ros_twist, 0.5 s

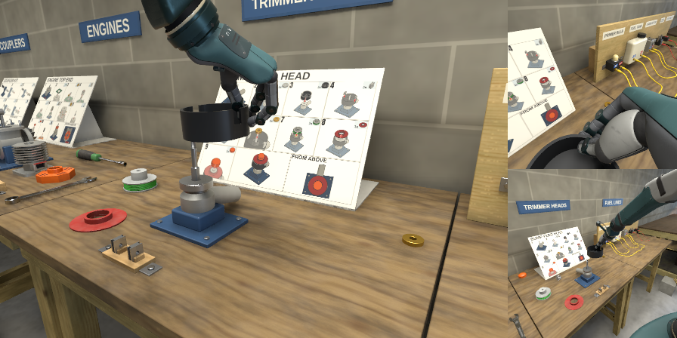R 644 55 205, 28 51 -81, 75 -64 -14, 0, tips 15 40 125, 22 51 126, 4 55 125. Base. Camera 394 -363 263, 50 82 -29, 85 -53 -2

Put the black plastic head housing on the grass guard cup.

twist: {linear: {x: -0.021, y: 0.113, z: -0.027}, angular: {x: -0.01, y: 0.06, z: 0.19}}
gripper: {position: 0.000}
thumb: {thumb_x: 0.000, thumb_y: 0.000, thumb_z: 0.000}
index: {index_x: 0.000, index_y: 0.000, index_z: 0.000}
middle: {middle_x: 0.000, middle_y: 0.000, middle_z: 0.000}
cmd_vel: {linear: {x: 0.000, y: 0.000}, angular: {z: 0.000}}
